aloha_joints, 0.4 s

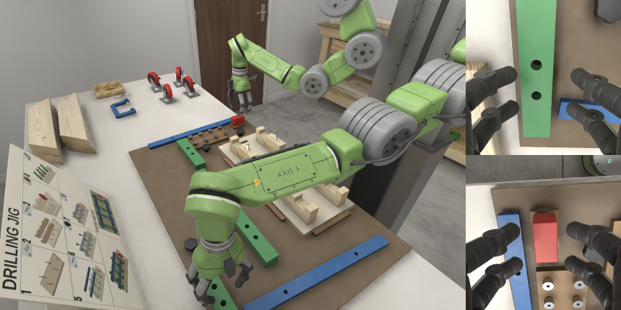R joints 62 -36 68 78 124 143 -27, 231 -482 953, 1 0 -100, 2 100 0, 41, tips 18 -28 147, 18 29 146, -18 29 146, -18 -29 146. L joints -7 42 22 26 35 -109 42, 657 121 939, 1 0 -100, -100 0 -1, 48, tips 18 32 147, 18 -32 147, -18 -32 147, -18 32 147. Torso joints 804. Base. Camera 769 370 1481, -40 -68 -61, -86 52 -1
[-0.124, 0.738, 0.380, 0.449, 0.613, -1.901, 0.732, 0.38, 0.018, 0.032, 0.147, 0.018, -0.032, 0.147, -0.018, -0.032, 0.147, -0.018, 0.032, 0.147, 1.073, -0.621, 1.184, 1.370, 2.159, 2.504, -0.466, 0.33, 0.018, -0.028, 0.147, 0.018, 0.029, 0.146, -0.018, 0.029, 0.146, -0.018, -0.029, 0.146, 0.804, 0.000, 0.000, 0.000]

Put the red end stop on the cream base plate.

[-0.125, 0.731, 0.388, 0.453, 0.615, -1.908, 0.736, 0.38, 0.018, 0.032, 0.147, 0.018, -0.032, 0.147, -0.018, -0.032, 0.147, -0.018, 0.032, 0.147, 1.075, -0.618, 1.183, 1.367, 2.161, 2.504, -0.468, 0.33, 0.018, -0.028, 0.147, 0.018, 0.029, 0.146, -0.018, 0.029, 0.146, -0.018, -0.029, 0.146, 0.804, 0.001, 0.000, 0.001]
